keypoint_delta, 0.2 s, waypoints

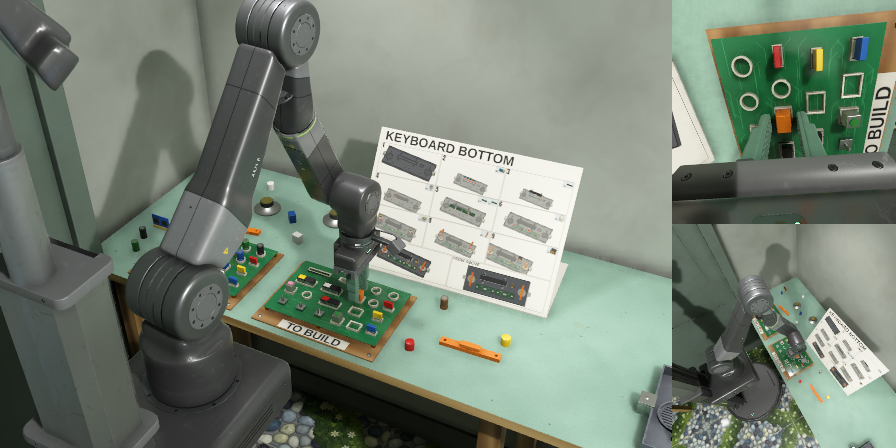R 21 1001 1207, 0 100 0, -48 0 -88, 29. Base. Camera 1039, -1 57 82, 100 2 0

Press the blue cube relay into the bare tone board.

R500480510502500504498500496 B500500500
